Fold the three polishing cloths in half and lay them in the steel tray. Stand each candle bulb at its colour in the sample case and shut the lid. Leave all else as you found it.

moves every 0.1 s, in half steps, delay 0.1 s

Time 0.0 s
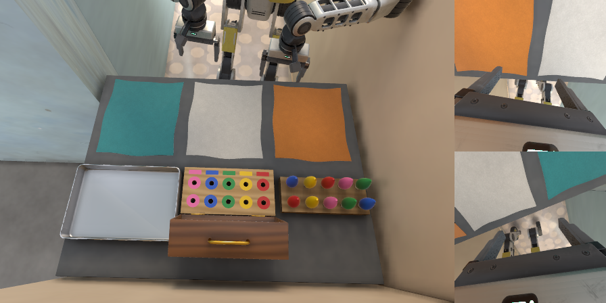C568 R483664406500600500402500519110e430616455 L550664386500600500402500519110e617610412

hold
R499502497500502500500 L497502501500496500500
R498504493500504500495 L496504500500488500495
R498506489500508500500 L493506502500480500500
R497508484500514500497 L489508502500472500497
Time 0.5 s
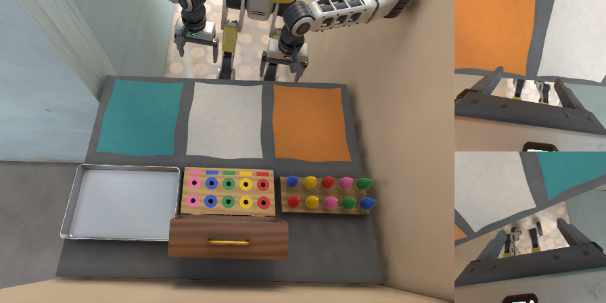C568 R482664405500600500402500521105e431616455 L549664387500600500401500513105e617610412

R498508482500516500500 L486508503500468500500
R497508480500514500497 L486510503500466500497
R497510480500514500500 L487510501500466500500
R499510480500514500496 L487510501500466500496
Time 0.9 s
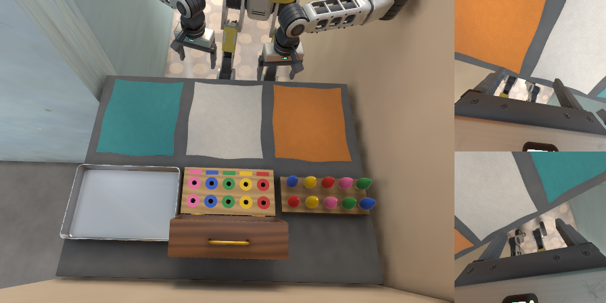C568 R482666401500600500405500532099e432617454 L546666387500600500401500489099e615612411

R496508482500516500500 L487508501500466500500
R496508482500516500497 L486508503500466500497
R497510480500514500500 L486508503500466500500
R497510480500514500497 L486510503500468500497
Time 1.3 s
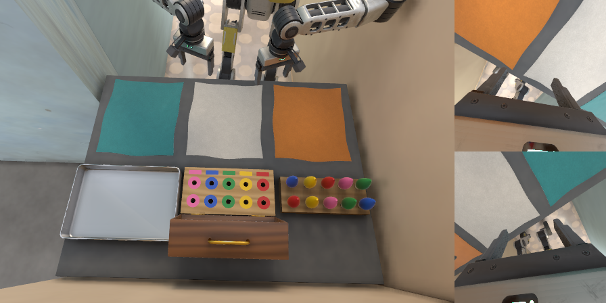C568 R481668397500600500410500543092e434618452 L543668388500600500407500463092e612613411

R496510482500516500500 L485510501500468500500
R498508482498514499497 L487510501500466500497
R499508480497514501500 L487508501500466500500
R497508480499514502497 L486508503500466500497
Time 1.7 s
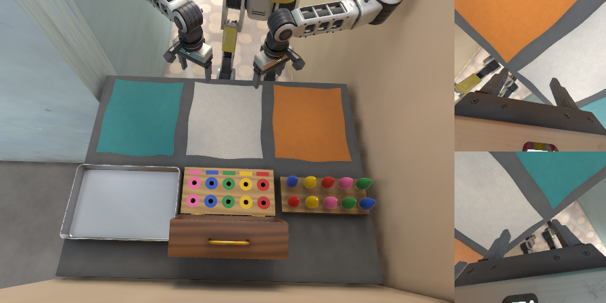C568 R481670393500600500415500552086e436619450 L540670388500600500419500441086e609614410

R496510482500516500500 L486508503500466500500
R496510482500516500496 L487510501500468500496
R497508480500514500500 L486510503499468502500
R497508480500514500497 L486510503500466500497
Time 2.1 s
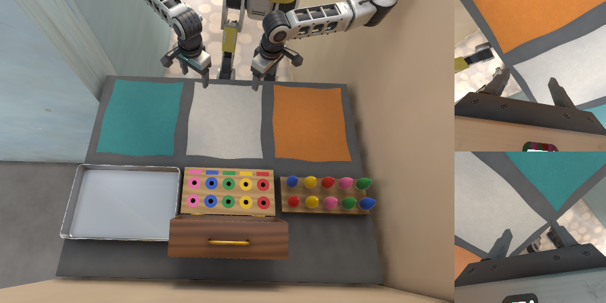C568 R480672389500600500421500562079e439619448 L537672389500600500436500423079e606616410

R499508480500514500500 L487508501500466500500
R496510482500514500497 L487508501500466500497
R496510482500516500500 L486508503500466500500
R497508480500516500497 L486510503500468500497
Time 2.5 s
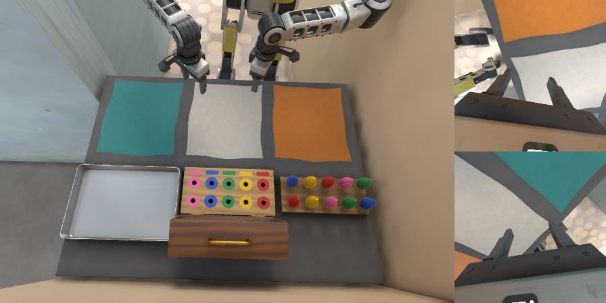C568 R479674384500600500429500570073e441620446 L534674389500600500459500409073e604617410

R497508480498514499500 L486510503500468500500
R499508480498514499496 L486510503500466500496
R496510482500514500500 L487508501498466499500
R496510482500514500497 L487508501498466499497
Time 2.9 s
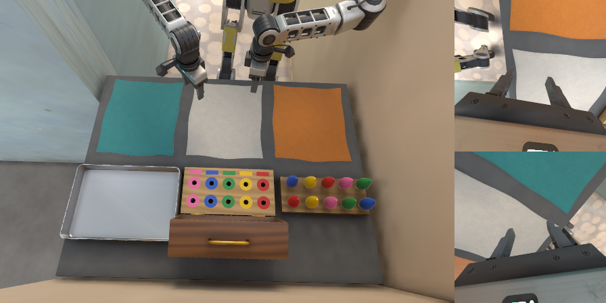C568 R479676380500600500437500578066e444621444 L531676390500600500483500401066e601619410

R499510480499514502500 L486510503500466500500
R497508480499516502497 L486510503500468500497
R497508480500516500500 L487508501500468500500
R496508482500514500497 L487508501500466500497
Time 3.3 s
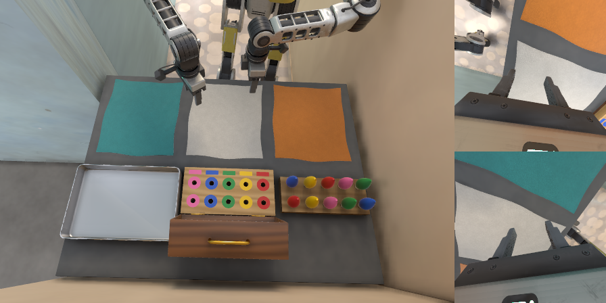C568 R478678376500600500446500584060e448621442 L528678390500600500508500400060e598620410

R498510482500514500500 L486510503499466502500
R496510482500516500500 L486510503499466502500
R498508482500512500500 L487508501500472500500
R497506486498510499500 L491504501500478500500
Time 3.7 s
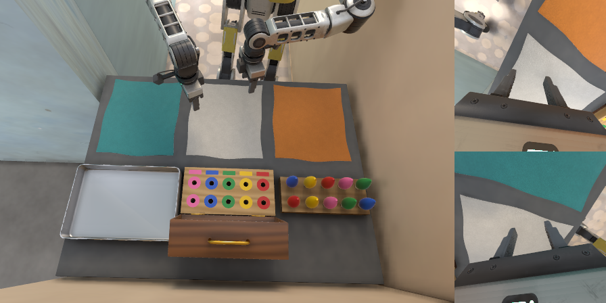C568 R477680372500600501456499590057e452621439 L525680391500600500533500406057e595622410

R499502491 L496502500500486500500
R499500497500502500497 L497502501500494500497
R500500500500500500497 L500502500500500500497
L500500500
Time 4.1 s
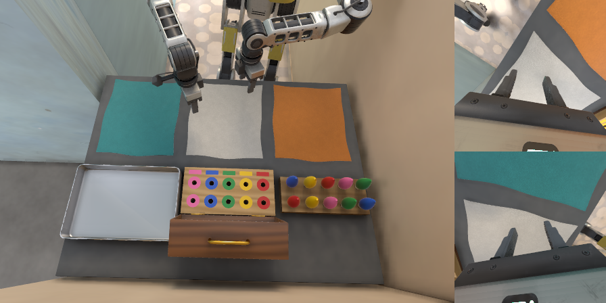C568 R477681370500600500459500591054e454621439 L524681391500600500541500409054e594623410

hold
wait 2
B504500495
B513500484
B525499468
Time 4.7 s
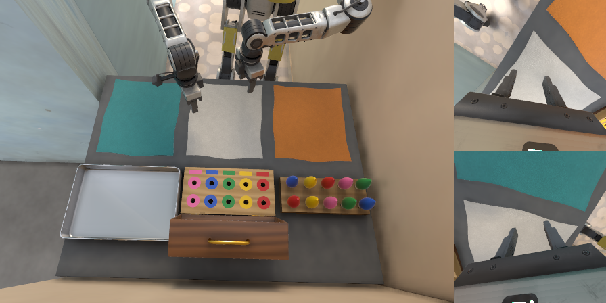C568 R476680370500600500460500591054e453621439 L523680391500600500540500408054e593623410

R496502499 B537498453
L496502499 B547498442
B553497434
R498502499 B556497431
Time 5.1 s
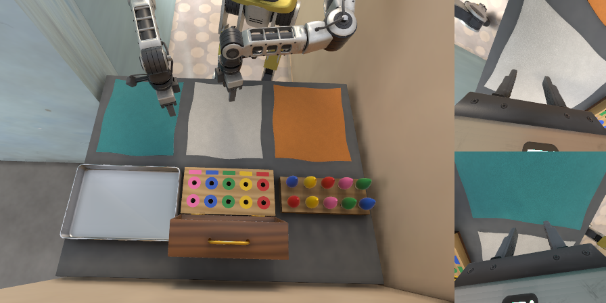C568 R455680366500600500472500596054e441621437 L505680380500600500528500404054e576623390

B555497431
B551497436
B544497444
R502498501 B534498456
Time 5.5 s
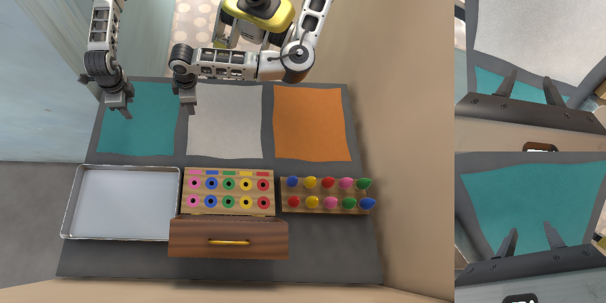C568 R421681364500600500492500600054e423621436 L473681368500600500508500400054e545623363

B523499470
R504498500 B510500486
R505498498 L504498500
hold
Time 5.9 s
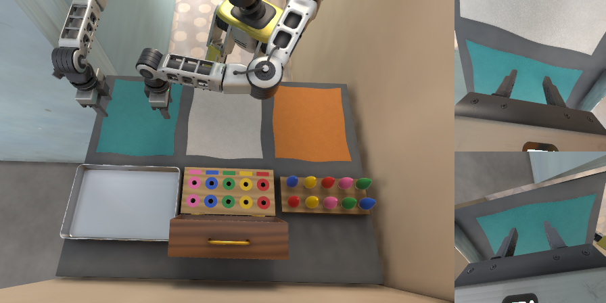C568 R405681366501600500502500600054e414621437 L457681365500600500498500400054e528623352

hold
hold
hold
L500500500
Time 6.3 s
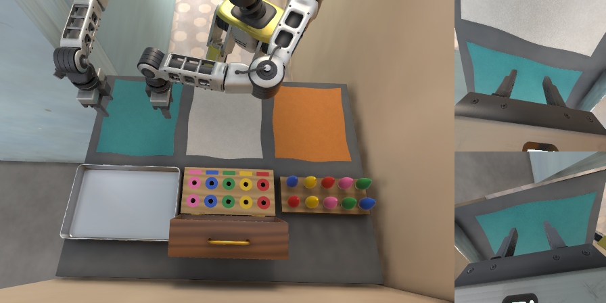C568 R406681366500600500502500600054e414621437 L458680365500600500498500400054e529623353

hold
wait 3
Re506520502
Re511532500
Re513532499
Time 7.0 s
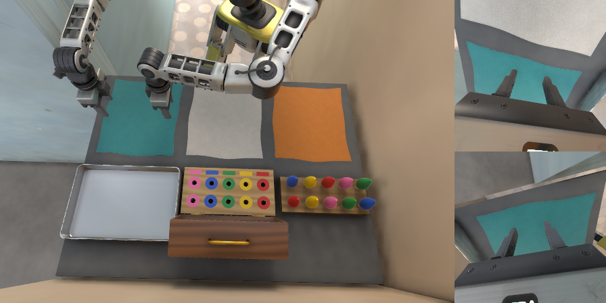C568 R406680366500600500502500600054e415623437 L458680365500600500498500400054e529623353

Re514530497
Re517532495
Re518530496
Re519528494
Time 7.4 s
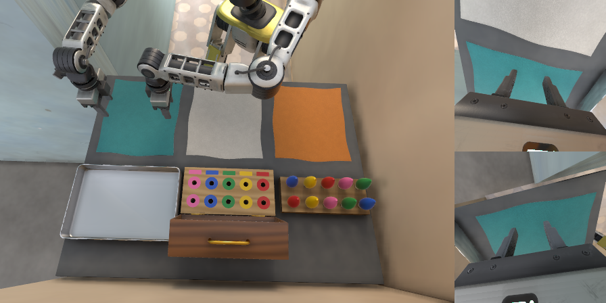C568 R406681366500600500502500600054e418630437 L458681365500600500498500400054e529623353

Re520526492
Re518522492
hold
hold
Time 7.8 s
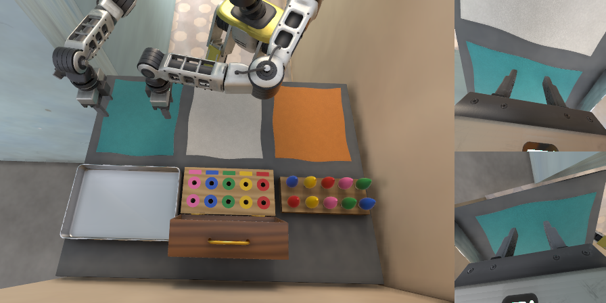C568 R406681366500600500502500600054e422635435 L458681365500600500498500400054e529623353

hold
R497512501 L497512501
R494524504 L495526502
R491540507 L492540505
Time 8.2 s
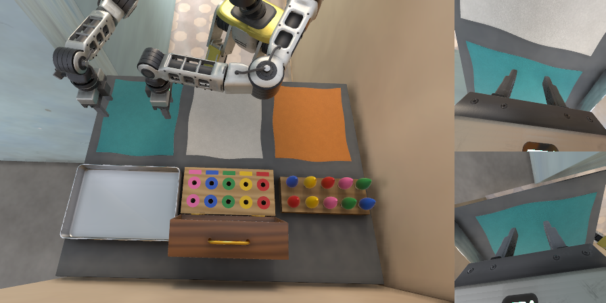C568 R406681366500600500502500600054e422636435 L458681365500600500498500400054e529623353

R489548507500502500500 L489548507500502500500
R492544505 L492544505
R494532504 L494532504
R497522503 L497522503
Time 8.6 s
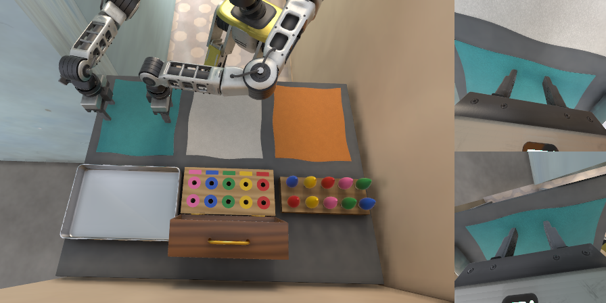C568 R404691367500600500503500600054e423639437 L456691366500600500497500400054e527628355

R499518502 L500518500
R500514500 L499514497
R501510498 L498510499
hold
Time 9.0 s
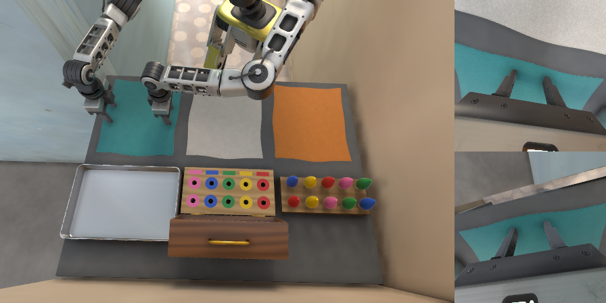C568 R404695367500600500503500600054e423640437 L455695366500600500497500400054e526630356

R500504500 L500504500
hold
hold
R500504500500500500494 L500504500500500500494
hold
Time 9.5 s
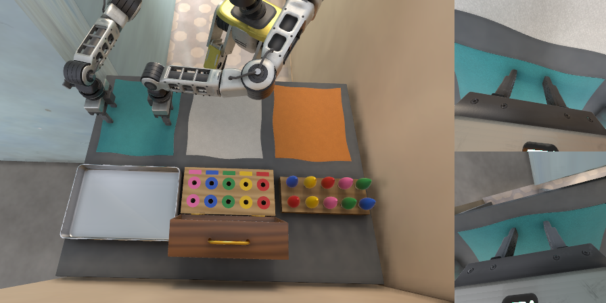C568 R404695367500600500503500600054e423640437 L455695366500600500497500400052e526630356

hold
hold
hold
hold
hold
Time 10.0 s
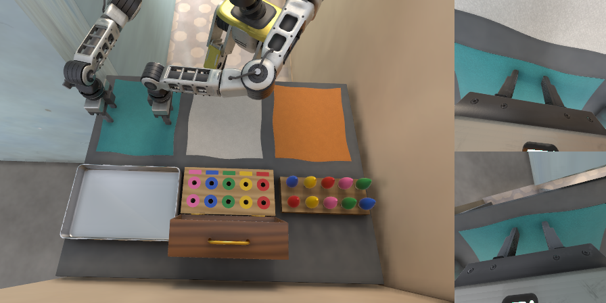C568 R404695367500600500503500600048e423640437 L455695366500600500497500400048e526630356

hold
R500504500500500500493 L500504500500500500493
hold
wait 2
R500504500501500498493 L500504500500500500493
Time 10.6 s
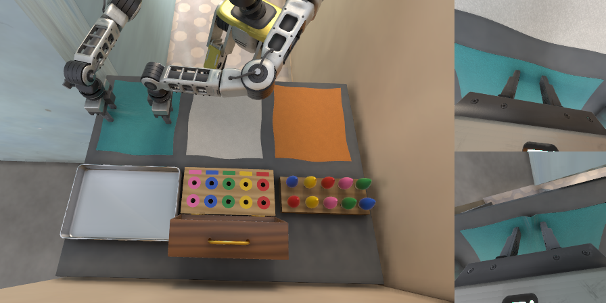C568 R404695367500600500503500600041e423640437 L455695366500600500497500400041e526630356

hold
R500504500500500500500 L500504500500500500497
hold
R500504500500500500493 L500504500500500500495
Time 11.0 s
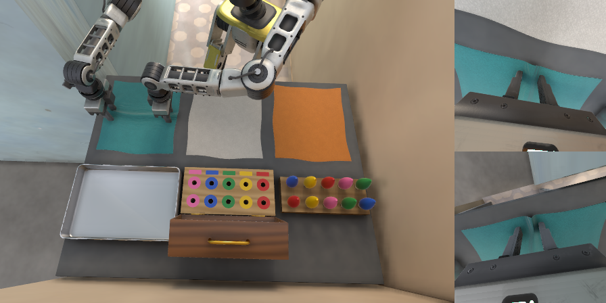C568 R404695367500600500503500600035e424640437 L455695366500600500497500400032e526630356

hold
hold
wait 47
R500504500500500500493 L500504500500500500493
hold
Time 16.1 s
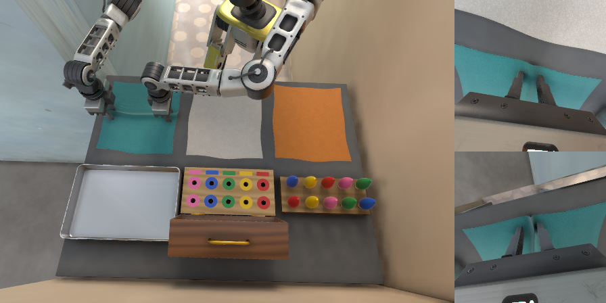C568 R404695367500600500503500600027e423640437 L455695366500600500497500400027e526630356

hold
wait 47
R500504500500500500493 L502504501500500500493
hold
R500504500501500498497
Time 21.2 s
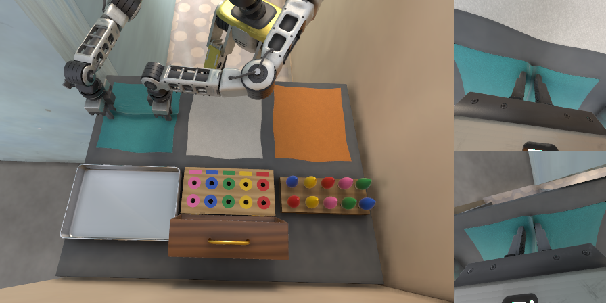C568 R404695367500600500503500600015e423640437 L455695366499600500497500400014e526630356

L501504498
R500504500500500500497 L501504498501500498495
hold
R500504500500500500497 L502504501500500500497
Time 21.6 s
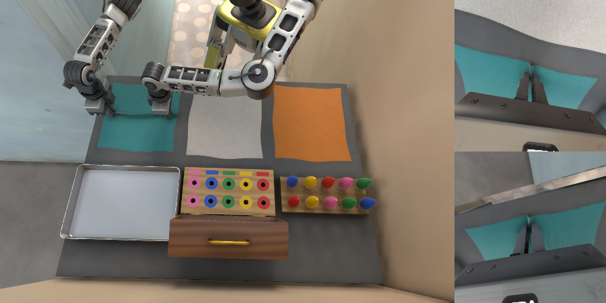C568 R404695367500600500503500600008e424640437 L455695366500600500497500400008e526630356

hold
hold
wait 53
R500494500 L502494501
R500482500 L502482501
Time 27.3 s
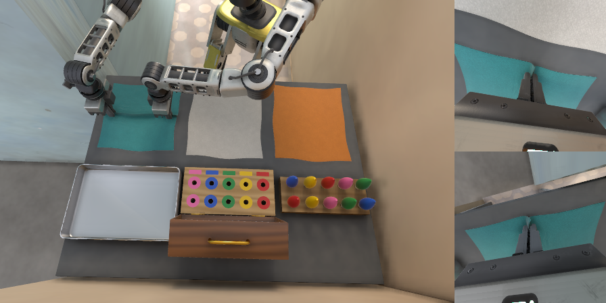C568 R404695367500600500503500600003e423640437 L455695366499600499497499400002e526630356

R498466499498500499500 L501466498
R498456499 L499456497498500499500
R499452497496500500500e494494504 L501452498496500500500
R500452496494500500500 L501450498494500500500
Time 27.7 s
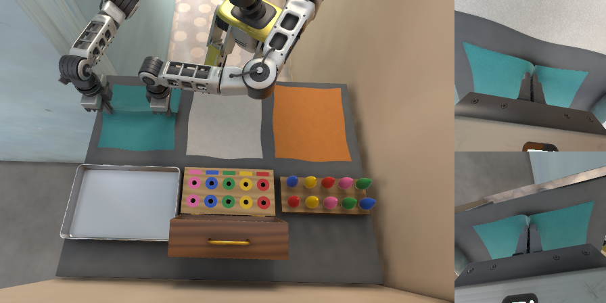C568 R404689367500600499502501600002e422638438 L455689366500600499497499400002e526627355

R501452496494500500500 L501452496494500500500
R500452496494500500500 L498452495494500500500
R500454496494500500500 L500454494494500500500
R498454493494500500500 L500454494494500500500
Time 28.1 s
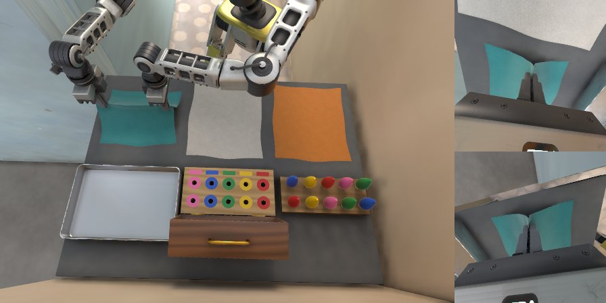C568 R404678366500600494502506600002e420637439 L455678365499600494497494400002e526621354

R499452491493500502500 L501454492492500499500
R500454489489500500500 L500454489490500498500
R499456487487500500500 L499456487487500500500
R498456482487500501500 L500456483487500500500
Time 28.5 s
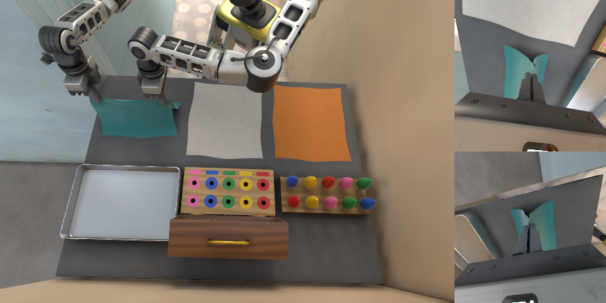C568 R404668365500599488502512599002e418634439 L455668363500599488497488401002e526615353

R500456477487500501500e501490492 L500456477487500501500
R499458474485500499500 L500456472485500501500
R500458470485500499500 L500458470485500499500
R498458470487500501500 L500460472485500499500
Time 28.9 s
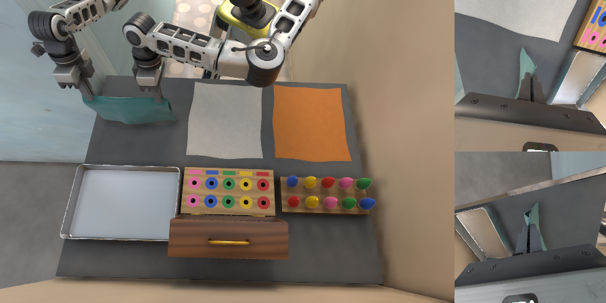C568 R404658360500597478502522597002e417631438 L455658358499598478497478403002e525609352

R498468476489500502500 L500468477489500500500
R498478482491500501500 L501476481491500501500
R500488489 L500488489
hold
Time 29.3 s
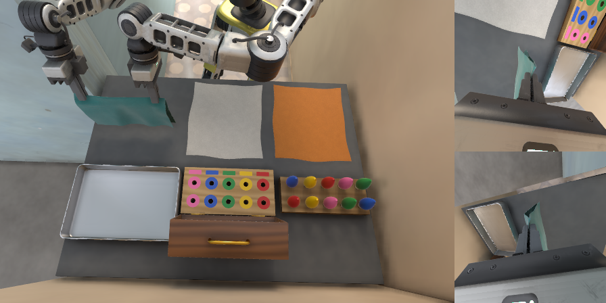C568 R403651355499595469502531595002e418628436 L455651353499595470497470405002e525604352

L500500500
L500500500
hold
hold
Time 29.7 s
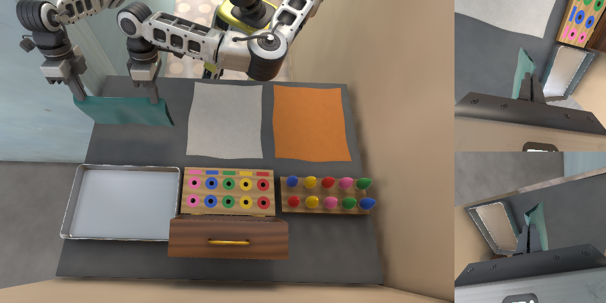C568 R403650354499595469502531595002e418627436 L455650353499595469497469405002e525604352

hold
hold
hold
hold
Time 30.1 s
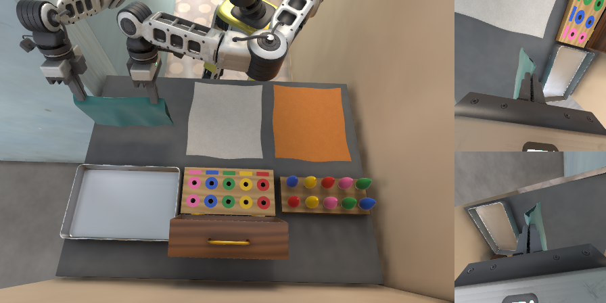C568 R403650354499595469502531595002e418627436 L455650353499595469497469405002e525604352

hold
hold
hold
hold
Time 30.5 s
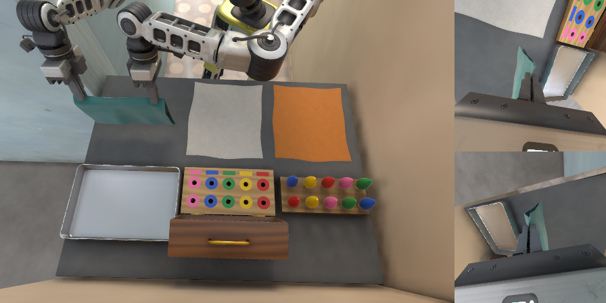C568 R403650354499595469502531595002e418627436 L455650353499595469497469405002e525604352

hold
hold
hold
hold
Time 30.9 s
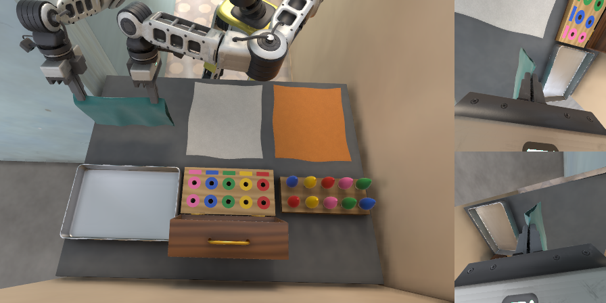C568 R403650354499595469502531595002e418627436 L455650353499595469497469405002e525604352

hold
hold
L501498498
R500492494494500500500 L501492492496500500500
R501484485489500500500 L504484484489500500500
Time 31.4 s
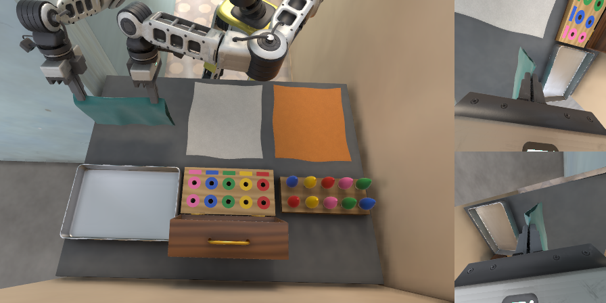C568 R403650354499595469502531595002e418627436 L455650353499595469497469405002e525604352

R503474475485502501500 L505474476483500500500
R505466470480500501500 L505468470481500499500
R503470474481500499500 L503472474483500500500
R503480480485500499500 L503480482487498500500
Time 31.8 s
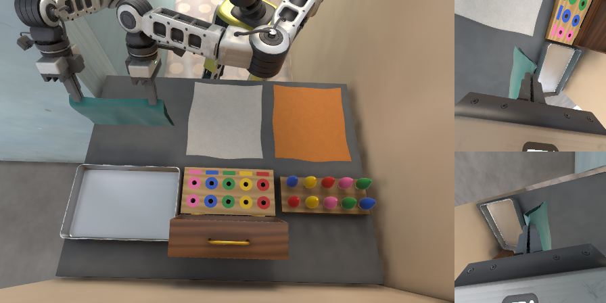C568 R404645349499591459502541591002e418627436 L456645348498591459497459409002e526600352

R502490490 L502490490492498499500
R500498496497500501500 L501496496
hold
R500500500
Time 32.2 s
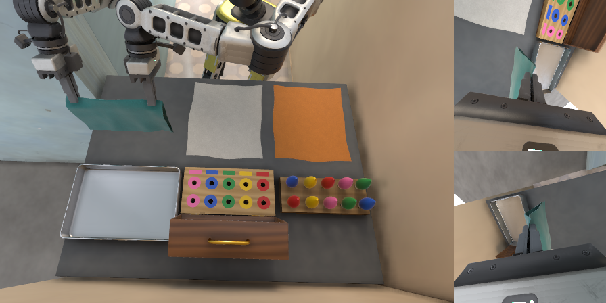C568 R404642347499588453502547588002e418627436 L456642345499588453498453412002e526598352

hold
hold
hold
hold
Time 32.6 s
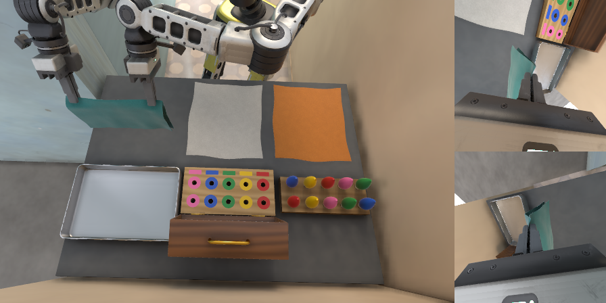C568 R404642347499588453502547588002e418627436 L456642345499588453498453412002e526598352

B500500501
B502500503
B503500506
B504500508
